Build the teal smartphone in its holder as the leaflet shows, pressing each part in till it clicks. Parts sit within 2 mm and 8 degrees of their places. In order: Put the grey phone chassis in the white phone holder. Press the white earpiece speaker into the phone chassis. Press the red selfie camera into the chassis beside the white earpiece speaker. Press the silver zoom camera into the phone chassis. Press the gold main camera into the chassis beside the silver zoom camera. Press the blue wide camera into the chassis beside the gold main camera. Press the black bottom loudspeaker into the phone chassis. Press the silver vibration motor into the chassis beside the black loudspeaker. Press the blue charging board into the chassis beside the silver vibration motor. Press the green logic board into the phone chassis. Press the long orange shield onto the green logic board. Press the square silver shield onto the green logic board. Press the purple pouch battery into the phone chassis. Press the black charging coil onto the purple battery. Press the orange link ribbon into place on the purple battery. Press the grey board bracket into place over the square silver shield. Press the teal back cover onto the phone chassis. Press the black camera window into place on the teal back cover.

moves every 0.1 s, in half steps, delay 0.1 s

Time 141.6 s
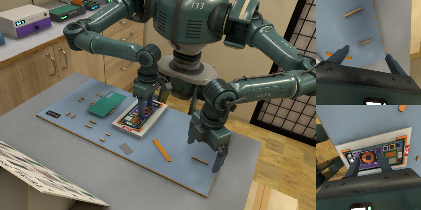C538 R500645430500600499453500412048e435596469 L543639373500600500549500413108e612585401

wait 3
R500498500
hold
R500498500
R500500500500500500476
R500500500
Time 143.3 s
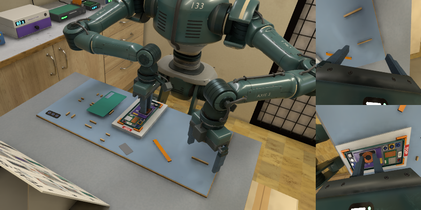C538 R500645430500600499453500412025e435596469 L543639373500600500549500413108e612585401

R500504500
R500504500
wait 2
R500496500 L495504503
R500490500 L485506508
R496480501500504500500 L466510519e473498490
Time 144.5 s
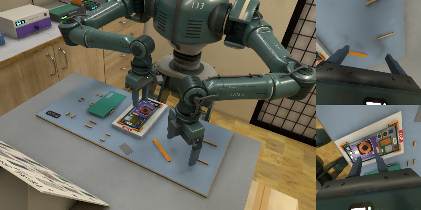C538 R492639433500600499437499422044e429593473 L525644382500600500549500413108e598587397

R400496545500572500500 L458518523
R398498546500574500500 L480516511
R396500546502574500500 L493512504
R396502544502572500500 L499506502
R398500544500572502500 L500502500
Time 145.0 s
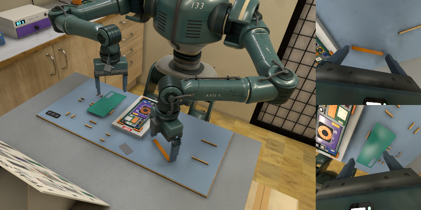C538 R465637446500600499402500479084e412592499 L515648388500600500550500413108e589591396

R402500545500570502500
R415500538502560500500 L500500500
R433502529502546500500
R457504517500530502500
R479506507500514502500
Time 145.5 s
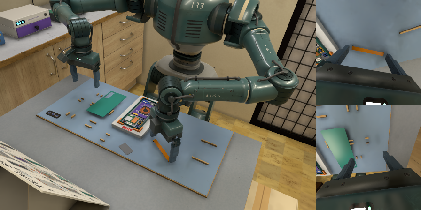C538 R440638456500600500408501538084e407589524 L515649388500600500549500413108e589591397

R492506502
R498506500500502500500
hold
hold
hold
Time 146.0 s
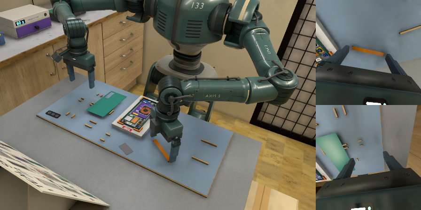C538 R437639457500600500411500545084e407589526 L515649388500600500549500413108e589591397

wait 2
L500504500500502500500
L500506500
L500510500
L500512500
L500510500
L500506500
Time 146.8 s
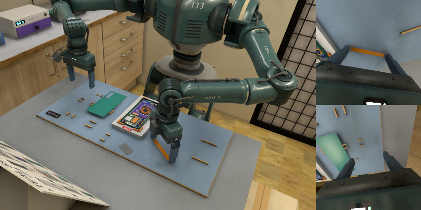C538 R437639457500600500411500545084e407589526 L515651388500600500549500413108e589592397

L500504500
hold
hold
L500500500500500500487
hold
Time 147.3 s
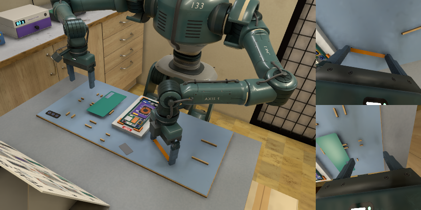C538 R437639457500600500410500545084e407589526 L515652388500600500549500413108e589592397

hold
hold
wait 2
L500494500
L498486500e497486497
L497478505500502500500
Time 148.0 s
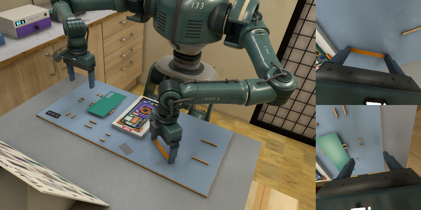C538 R437639457500600500411500545084e407589526 L515651388500600500549500413100e589592397

R500500500 L495472512500508500500
L487472530500520500500
L476474551500532498500
L466480572500544498500
L459488586500552500500
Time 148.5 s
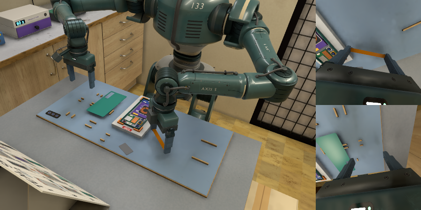C538 R437639457500600500411500545084e407589526 L512644394500600500535500407100e586588396

L457496593502556500500
L457500593502558500500
L457500593500558500500
L458500591500556500500e433498512
L463500577500548500500e441494512
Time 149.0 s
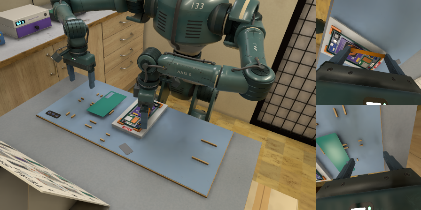C538 R437639457500600500411500545084e407589526 L500643419501600500483500402100e571589397

L471500559500536502500
L482502537502522501500
L492506518502512500500
L497508505
L499508502
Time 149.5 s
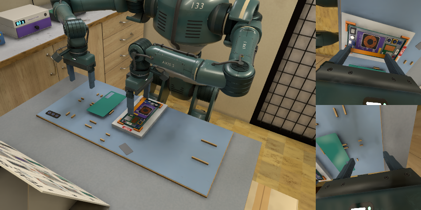C538 R437639457500600500410500545084e407589526 L493643433501600500454500411100e560589400

hold
hold
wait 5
L501504498
L501508498
L501510498
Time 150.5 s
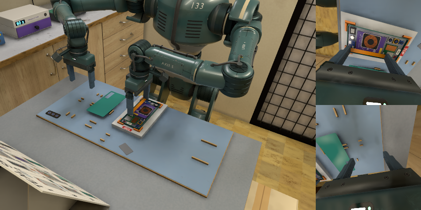C538 R437639457500600500411500545084e407589526 L493645433501600500454500411100e560590400

L500510500
hold
L500502500498500500514
L500500500498500500503
hold
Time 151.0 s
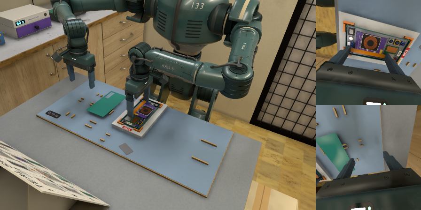C538 R437639457500600500411500545084e407589526 L493647433501600500454500411101e560591400

hold
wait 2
L500496500
L500494500
L500496500
L500498500500500500475
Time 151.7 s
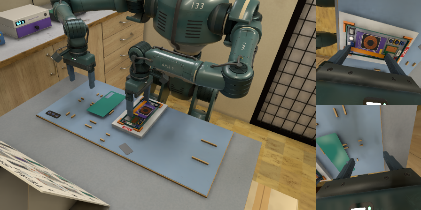C538 R437639457500600500411500545084e407589526 L493646433501600499454500411103e560590400

L500500500
hold
hold
hold
L500502500
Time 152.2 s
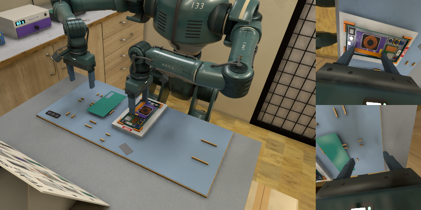C538 R437639457500600500411500545084e407589526 L493646433501600499454499411078e560590400

L500504500
L500504500
L500504500
hold
hold
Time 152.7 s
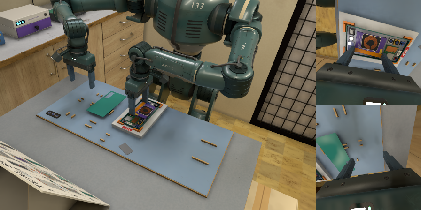C538 R437639457500600500411500545084e407589526 L493646433501600499454500411078e560590400

L498498500
L500494500
L500486500
L499484496500500500460
L498488482500504500460
L495494464500508500460
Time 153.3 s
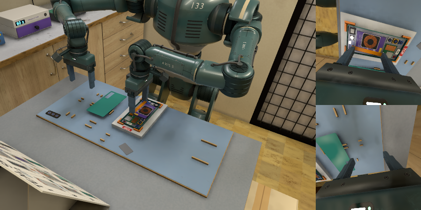C538 R437639457500600500411500545084e407589526 L493644433501600499454500411077e560589400

L493498438500514500466
L489500414500520500500
L488500400500524500500
L486502394500524500500
L488504392500524500500
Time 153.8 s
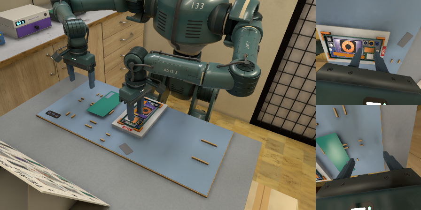C538 R437639457500600500411500545084e407589526 L491643414501600500441500420034e564587399

L489508396498526500500e492488500
L488512410498522500500
L491516428498516500500
L493518456498510500500
L497518480498506500500
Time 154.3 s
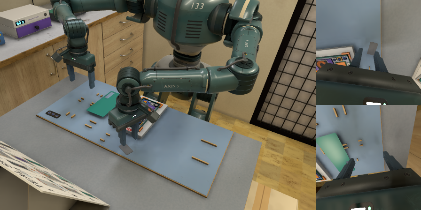C538 R437639457500600500411500545084e407589526 L488646388501600500425501433034e561586399

L499514494
L500508498
L500504500
hold
hold
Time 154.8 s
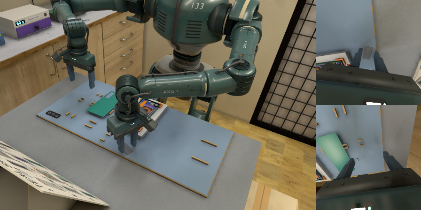C538 R437639457500600500411500545084e407589526 L487649386500600500424500435034e560588400

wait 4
L499504502
L499508502502500501500
L499512502
L500512500
L500510500
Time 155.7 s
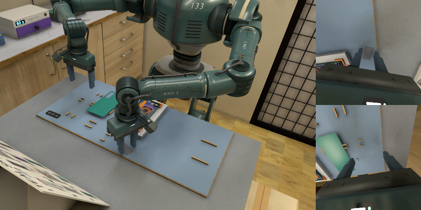C538 R437639457500600500411500545084e407589526 L487650386500600501424500435034e561589400

L500508500
hold
hold
L500502500500500500486
hold
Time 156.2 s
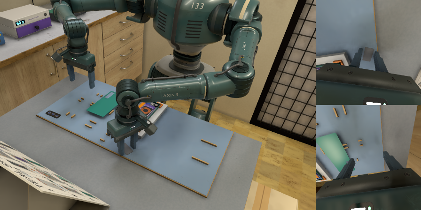C538 R437639457500600500411500545084e407589526 L487652386500600501424500435034e560590400

hold
hold
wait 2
L500496498
L499490502
L501478514498496500500
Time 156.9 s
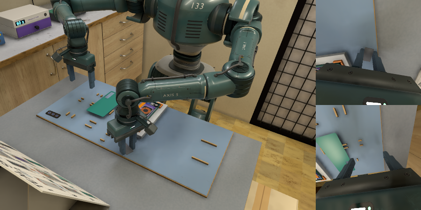C538 R437639457500600500411500545084e407589526 L487652386500600501424500435025e560589400

L503470528500490500500
L504470550500480500500
L503474571502472500500
L504480583502468500500e501490498
L507488587502468500500
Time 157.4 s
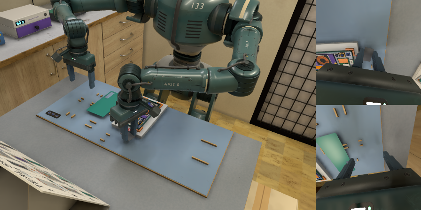C538 R437639457500600500411500545084e407589526 L488645397500600500434500425025e563587399

L507496577502472500500
L505500561502478500500
L501504539500486500500
L501506520500492500500
L502508508
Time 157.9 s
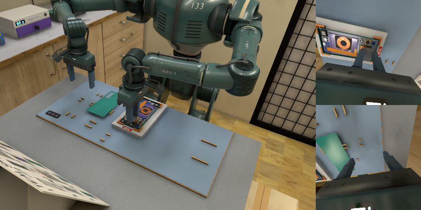C538 R437639457500600500411500545084e407589526 L489643415500600500453500412025e562587399

L500508502
hold
hold
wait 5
L500502500500500498500
L502506500
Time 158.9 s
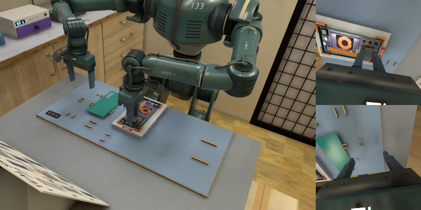C538 R437639457500600500411500545084e407589526 L489645416500600500454500411025e562588399

L502508500
hold
L500504500
L500502500500500500514
L500500500500500500503
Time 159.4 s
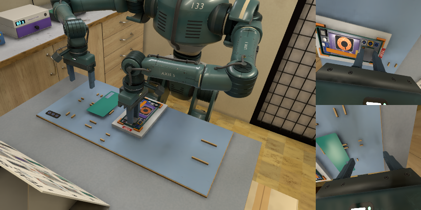C538 R437639457500600500411500545084e407589526 L490646416501600500454500411025e562589399

hold
hold
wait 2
L500498498
L500496500
hold
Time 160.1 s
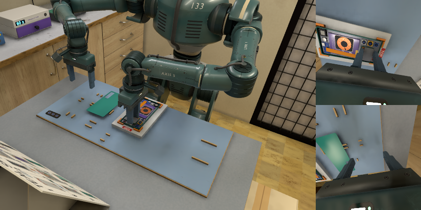C538 R437639457500600500411500545084e407589526 L490646416501600500454500411028e562589399

L498500500500500500479
L492500502
L489500507
L491500506
hold
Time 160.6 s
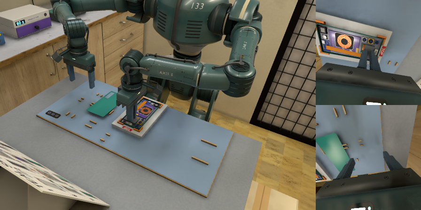C538 R437639457500600500411500545084e407589526 L488646417501600500454500411005e561589400

L500502500
L502504500
L500504500
L500504500
hold
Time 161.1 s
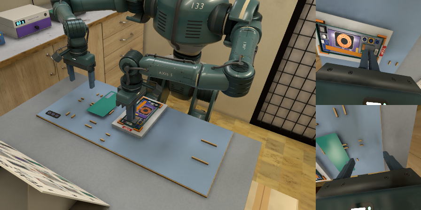C538 R437639457500600500411500545084e407589526 L488646417501600500454500411005e560589400

hold
R506500499 L500498498
R513502493 L501492498
R533504482498500500500 L506482499
R555506472497500503500 L514474497500500500540
R575512463495498503500e510514432 L532468488500500500540
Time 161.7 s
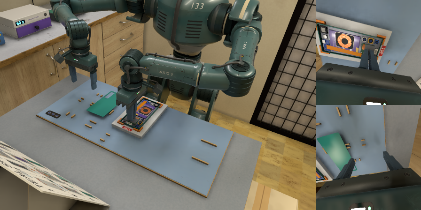C538 R441639455500600499411500545084e407590523 L488644417501600500454500411005e561588400

R584516457495500503500e517520420 L554464478500500500540
R578518458495500503500 L577460471500500500540
R564520466496500501500 L591456467501500498537
R540520480496500501500 L598458463
R520518491 L600460463e602472497
